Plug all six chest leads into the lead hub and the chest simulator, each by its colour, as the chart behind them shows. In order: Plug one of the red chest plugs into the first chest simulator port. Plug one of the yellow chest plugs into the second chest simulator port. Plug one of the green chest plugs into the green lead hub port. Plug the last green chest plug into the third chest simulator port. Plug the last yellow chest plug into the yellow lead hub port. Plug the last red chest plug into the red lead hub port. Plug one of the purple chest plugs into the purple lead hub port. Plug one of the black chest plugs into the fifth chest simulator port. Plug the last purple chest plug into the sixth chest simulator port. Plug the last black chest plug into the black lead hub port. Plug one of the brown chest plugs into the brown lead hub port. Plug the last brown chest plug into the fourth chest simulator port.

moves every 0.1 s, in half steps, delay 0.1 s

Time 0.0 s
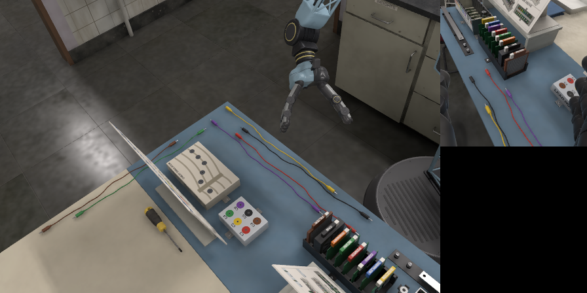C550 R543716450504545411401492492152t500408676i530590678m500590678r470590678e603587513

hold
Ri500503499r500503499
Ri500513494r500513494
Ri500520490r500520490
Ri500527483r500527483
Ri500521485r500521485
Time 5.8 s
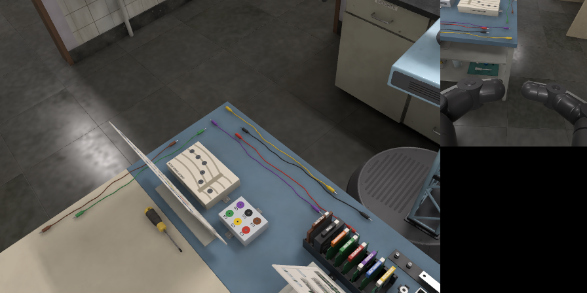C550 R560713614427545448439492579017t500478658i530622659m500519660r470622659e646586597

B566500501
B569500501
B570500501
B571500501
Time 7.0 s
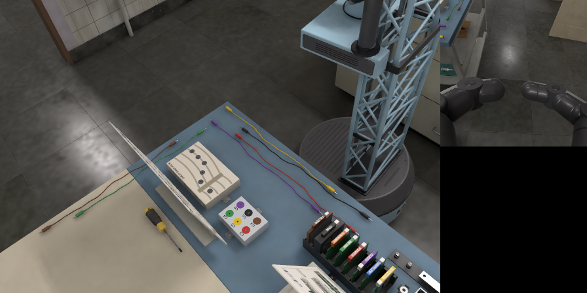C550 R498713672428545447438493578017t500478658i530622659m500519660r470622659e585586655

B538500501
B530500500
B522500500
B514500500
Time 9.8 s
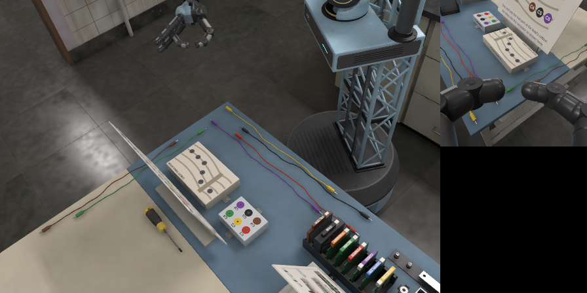C550 R449713547500545411400492496017t500478658i530622659m500519660r470622659e514586609

B500500548
R500500502 B500500540
B500500533
B500500525
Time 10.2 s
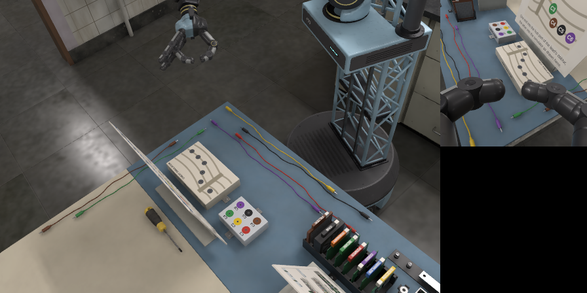C550 R454713527512545412402492483017t500478658i530622659m500519660r470622659e510586596

B500500517
R498500502 B500500508
hold
R500500502
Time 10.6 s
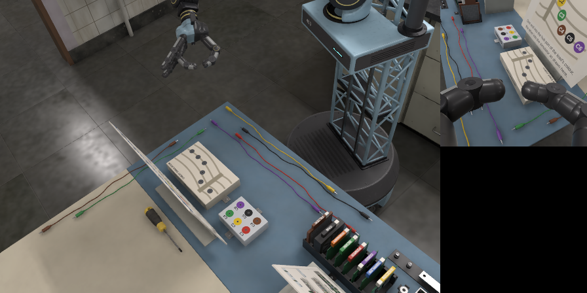C550 R456713520516545412403492478017t500478658i530622659m500519660r470622659e509586591

hold
hold
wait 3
R502502500502500500500
R504502500504500498500
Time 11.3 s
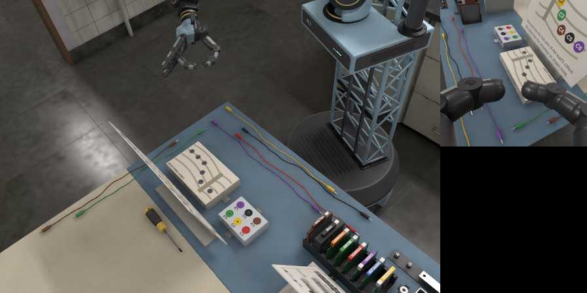C550 R456713521516545412403492479017t500478658i530622659m500519660r470622659e510585591

R508504497506498496500
R510506497506498496500
R510506499508498496500
R512508499512498495500e508492494
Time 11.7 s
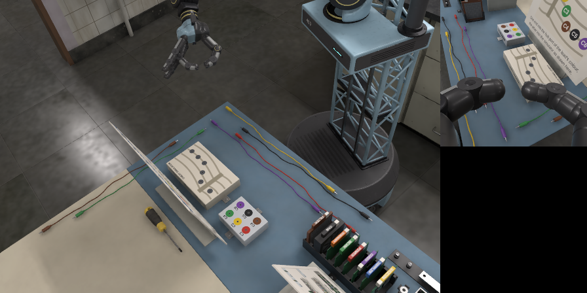C550 R458714520518547414403496478017t500478658i530622659m500519660r470622659e510585590

R514508497514498493500e510492493
R516510499514498493500e509492489
R516510499516498493500e511490485
R518512499518498493500e511488483
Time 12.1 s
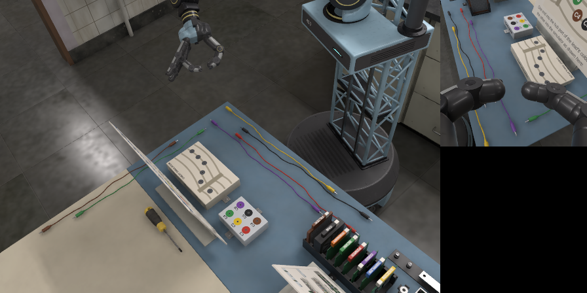C550 R461717520522555419403503476017t500478658i530622659m500519660r470622659e512583587

R518512501520500493500e513486483
R518512503522500493500e515486481
R518512503522500495500e517486479
R518514503524500494500e517486479
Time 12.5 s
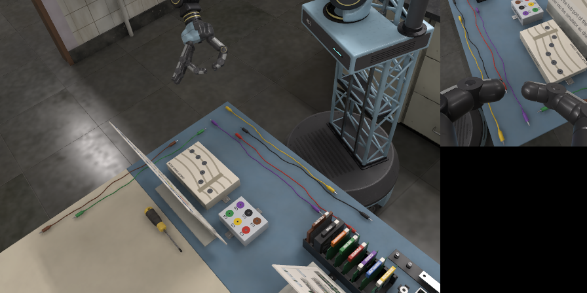C550 R465719521525563427403511477017t500478658i530622659m500519660r470622659e514581584

R516512505526502494500e519486479
R512510507526502496500e521484479
R511510509528502498500e521484477
R511510509528504500500e523482477
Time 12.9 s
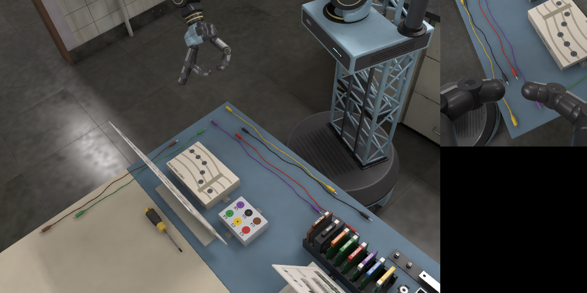C550 R468722522527574439404519481017t500478658i530622659m500519660r470622659e518578580

R507508510528506502500e525482476
R505506510528506502500e527484476
R503504510528506504500e528484474
R499502510528508506500e529482476
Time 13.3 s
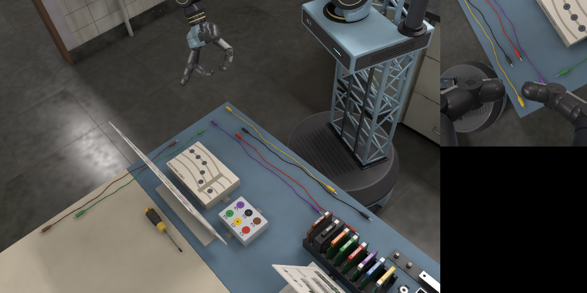C550 R470725525524587456403521490017t500478658i530622659m500519660r470622659e524574574

R497500510527510510500e529482476
R493500510525512510500e531484478
R493498510525512512500e529486478
R491496511523514513500e529486480
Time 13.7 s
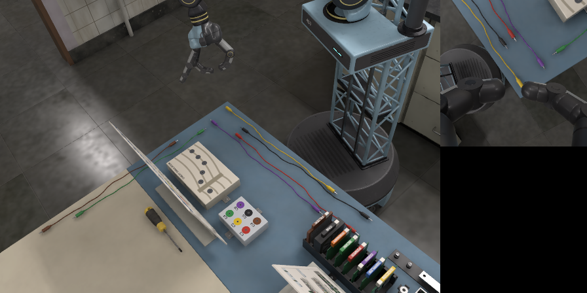C550 R469725528516594470401517500017t500478658i530622659m500519660r470622659e529571571

R491496509521514515500e529486480
R489496509519514515500e527488480
R488494507517516515500e527488480
R488494503513516517500e527488482
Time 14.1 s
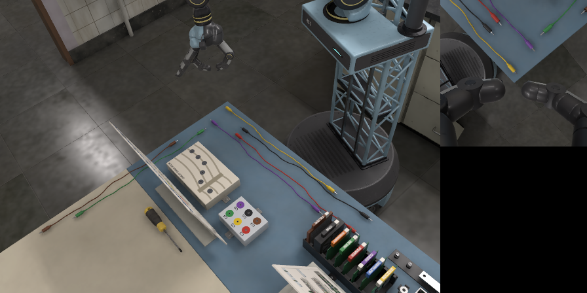C550 R466725530504599484401506512017t500478658i530622659m500519660r470622659e535568567

R488492499511516519500e529488482
R488488497509514519500e527490482
R488488493507514520500e527490484
R487486489505514520500e527492486
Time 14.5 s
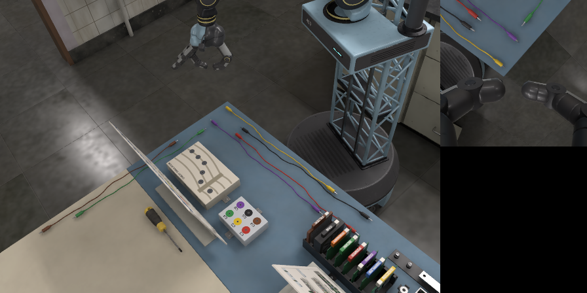C550 R463723530490599492403492524017t500478658i530622659m500519660r470622659e540566564

R489484485501512518500e527492486
R491482481499512518500e527490486
R490482477497512518500e527490488
R494482472495510518500e525492490
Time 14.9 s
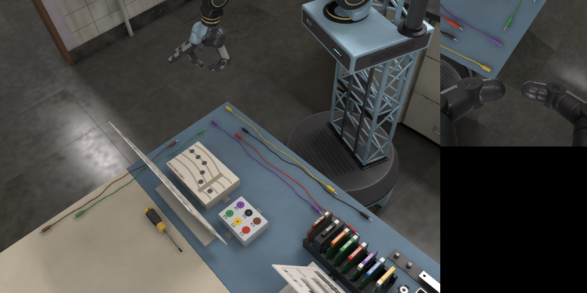C550 R460719527476597495408479533017t500478658i530622659m500519660r470622659e546564561

R496480468491508517500e528492492
R498478466489508517500e528492492
R502480466489508515500e526492494
R504480462487506513500e526492496
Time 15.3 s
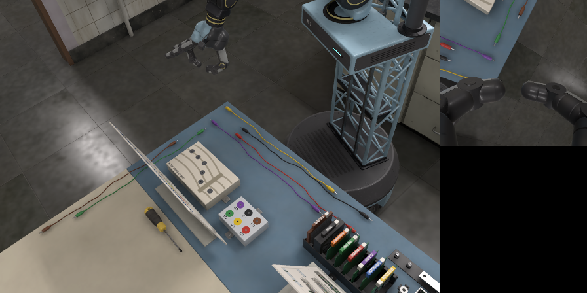C550 R459715521463593492414470541017t500478658i530622659m500519660r470622659e551562559

R505478460485504511500e526494496
R511480459483504509500e524494496
R513482459483504509500e524494498
R515482459482502507500
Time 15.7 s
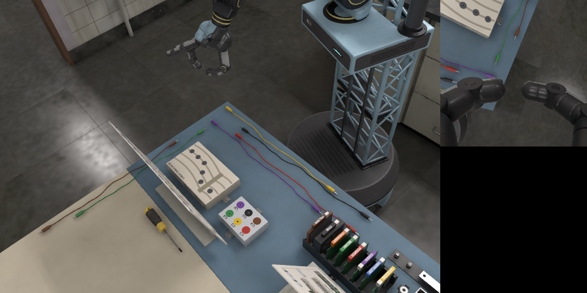C550 R460711512455588484419468548017t500478658i530622659m500519660r470622659e557561558

R521482459482500503500
R523484458482502501500
R524486460484500501500
R527486458484500501500
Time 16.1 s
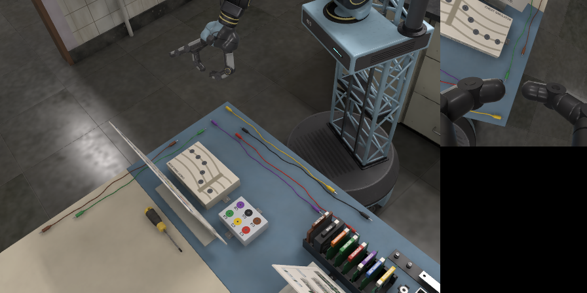C550 R464707503452584474421471554017t500478658i530622659m500519660r470622659e562560559

R528488464484500499500e518496499
R530490466484498497500e516496501
R532490464484498495500e514496503
R532490468486498495500e514496503
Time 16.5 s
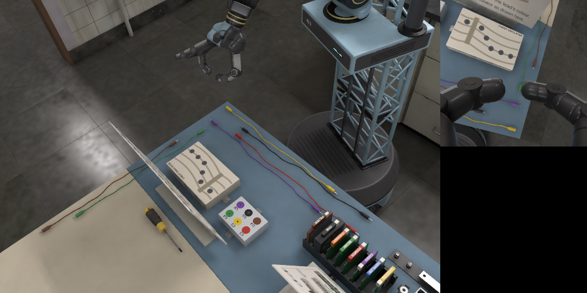C550 R470704494452581465420478556017t500478658i530622659m500519660r470622659e565559559

R532492472488498495500e514498503
R530496474488498495500e512498503
R529494476490498495500e510498503
R527494480490498495500e510498503
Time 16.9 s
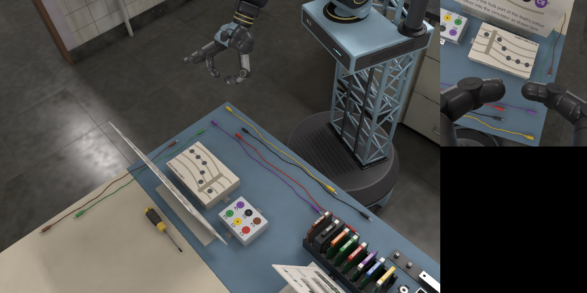C550 R477702488456578456419486557017t500478658i530622659m500519660r470622659e569558559

R527496482492498493500e510498503
R525498482494498492500
R523498485494498494500
R521498489494498496500
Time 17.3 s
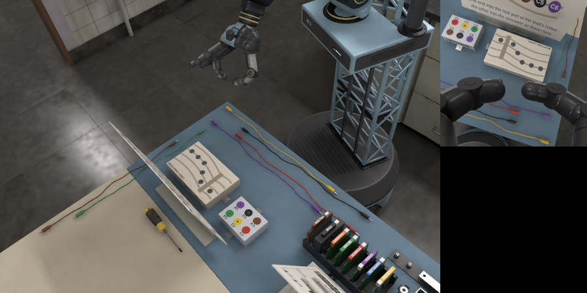C550 R482701484460578451418494557017t500478658i530622659m500519660r470622659e571558560

R517498491494498496500
R513498491496498496500
R510498493498498496500
R508498496
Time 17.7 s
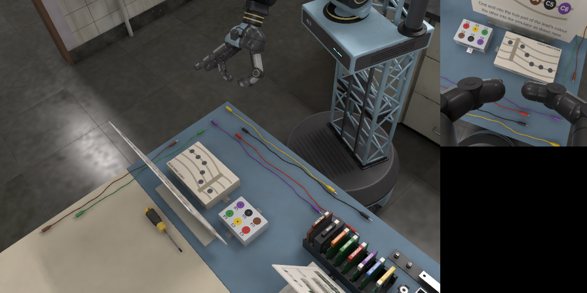C550 R487700481463577448417498556017t500478658i530622659m500519660r470622659e572558561

R506498498498500498500
hold
hold
hold
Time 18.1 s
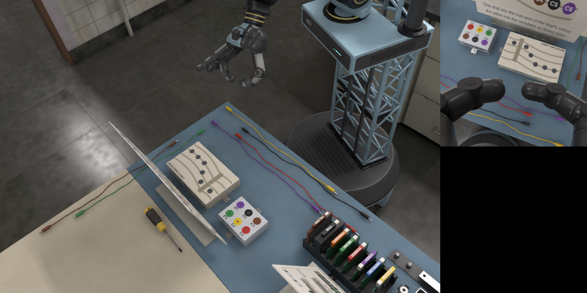C550 R488700480464577447417500556017t500478658i530622659m500519660r470622659e573558561

R496522502504490500500
R492546504508478497500
R486564505510470497500
R484570507510466499500
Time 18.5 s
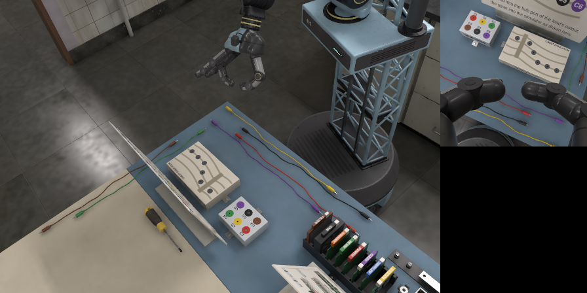C550 R487706481470579446412499547017t500478658i530622659m500519660r470622659e567559558

R489572509512466503500e425524455
R491570511514466507500
R497568510517468509500
R499564514517470511500
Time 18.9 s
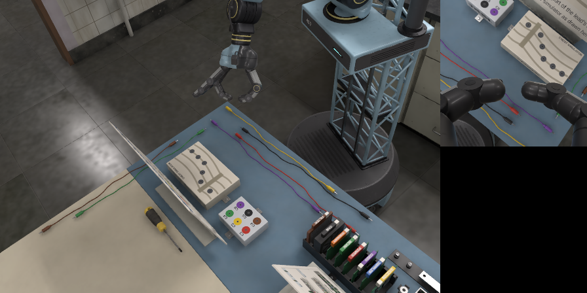C550 R485724483482584449402491519017t500478658i530622659m500519660r470622659e548565547

R501558514519472513500
R503554514523474515500
R503552512525476516500
R503550512525476516500
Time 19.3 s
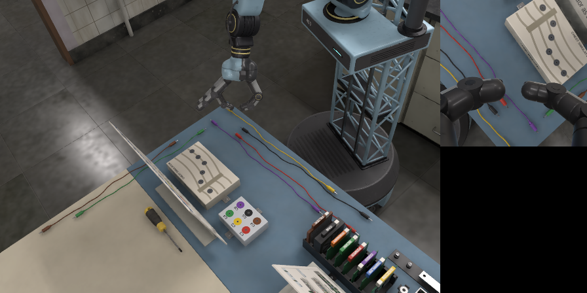C550 R485735486483589457402481499017t500478658i530622659m500519660r470622659e542569542

R503546512525478516500
R505542512525480516500
R504536508523484515500e514516437
R504530508521488513500e520516437
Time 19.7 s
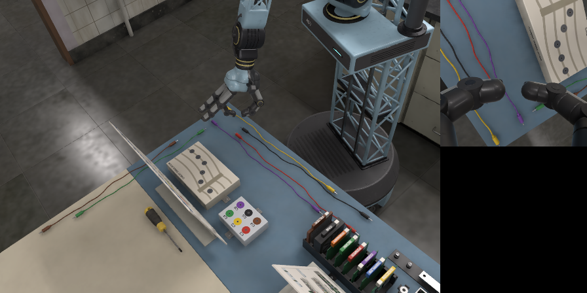C550 R486745489478593470407472479017t500478658i530622659m500519660r470622659e540573532

R503526508519488513500e528516434
R504524508521488511500e535520428
R502524506521488511500e541524423
R502526506519488511500e543528419
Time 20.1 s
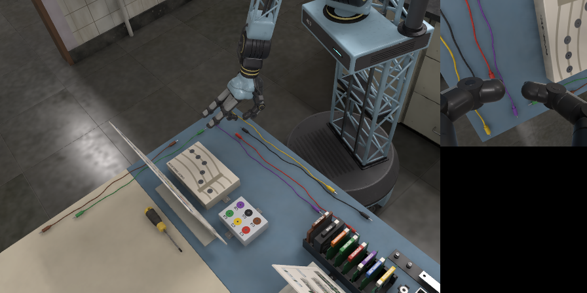C550 R486750491473595482412468466017t500478658i530622659m500519660r470622659e544576519

R502528506521488513500e549534413
R504528506523488513500e556540408
R504530508523488513500e562548404
R504534508525488514500e568558400
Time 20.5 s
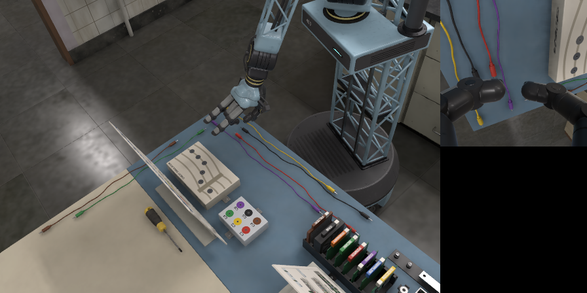C550 R487756492467594493418468452017t500478658i530622659m500519660r470622659e553583502

R505538510527486514500e575572393
R504544508531484514500e583586391
R504546508531484514500e587598394
R504548508529486514500e588606402
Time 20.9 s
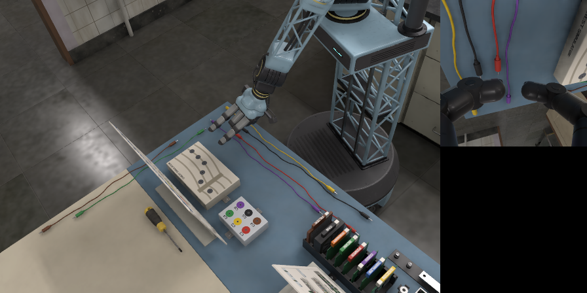C550 R487766495457590509429472436017t500478658i530622659m500519660r470622659e571602476

R505552510529486514500e584612410
R503550508527488512500
R502544506521490511500
R500530506514492507500
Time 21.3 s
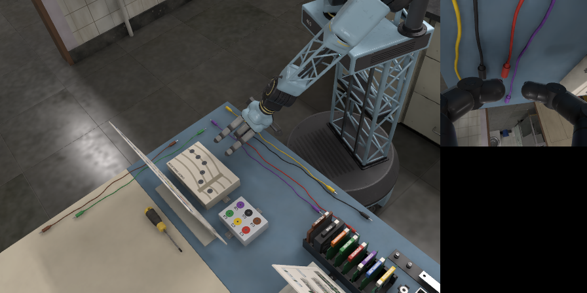C550 R487776497448583521437480425017t500478658i530622659m500519660r470622659e586624461

R500514502
hold
hold
hold
